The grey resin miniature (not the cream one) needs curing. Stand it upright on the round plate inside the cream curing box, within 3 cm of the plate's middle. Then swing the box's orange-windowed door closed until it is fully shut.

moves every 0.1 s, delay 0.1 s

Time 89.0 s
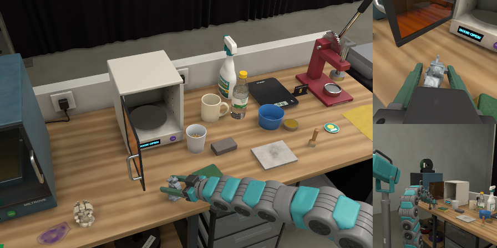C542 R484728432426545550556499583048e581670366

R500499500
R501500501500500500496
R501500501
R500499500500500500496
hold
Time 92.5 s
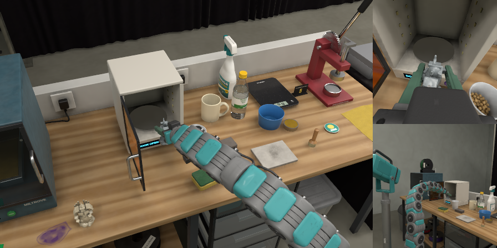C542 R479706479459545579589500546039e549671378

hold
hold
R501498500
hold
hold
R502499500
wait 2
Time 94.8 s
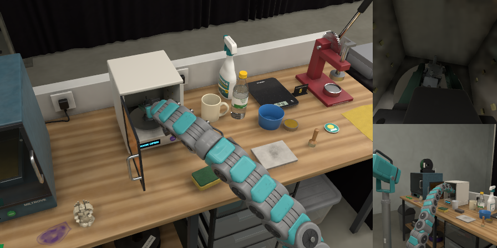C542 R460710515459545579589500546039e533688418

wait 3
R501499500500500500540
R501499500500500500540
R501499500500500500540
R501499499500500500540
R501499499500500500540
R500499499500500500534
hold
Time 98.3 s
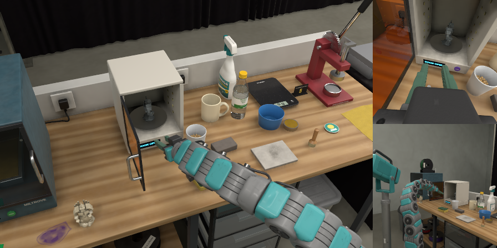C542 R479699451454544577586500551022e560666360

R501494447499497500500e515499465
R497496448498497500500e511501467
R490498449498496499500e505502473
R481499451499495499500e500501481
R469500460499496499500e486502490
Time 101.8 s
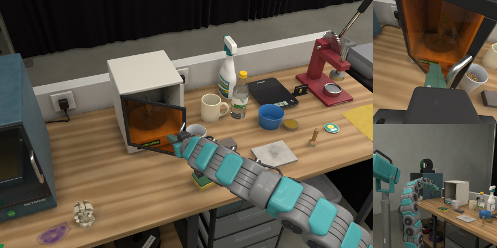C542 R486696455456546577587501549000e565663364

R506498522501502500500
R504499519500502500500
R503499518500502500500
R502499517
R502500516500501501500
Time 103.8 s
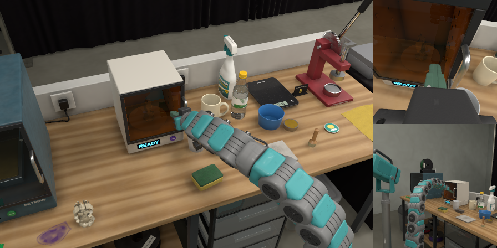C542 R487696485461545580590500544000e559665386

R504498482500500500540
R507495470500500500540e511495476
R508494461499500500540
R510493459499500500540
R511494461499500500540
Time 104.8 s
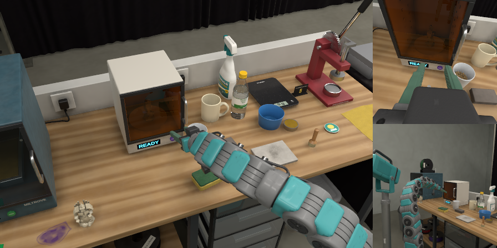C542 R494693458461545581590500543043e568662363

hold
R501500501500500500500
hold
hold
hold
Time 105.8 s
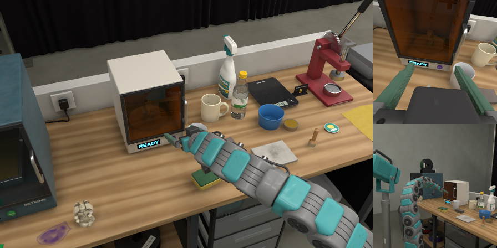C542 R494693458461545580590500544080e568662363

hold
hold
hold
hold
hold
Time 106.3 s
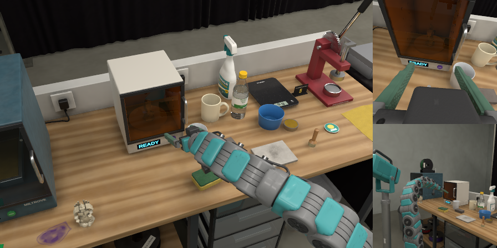C542 R494693458461545580590500544080e568662363

done
